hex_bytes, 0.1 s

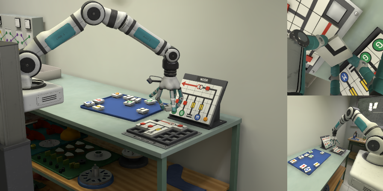R 116 608 1975, -3 100 2, 90 2 43, 50, tips 0 -33 147, 119 -38 123, 19 27 147, -19 26 147, -115 -38 127. Base. Camera 1574, 0 27 96, 100 1 0

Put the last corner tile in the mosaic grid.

6D48198038087FD735C76800800800800800800800800800800800800800800800800800800
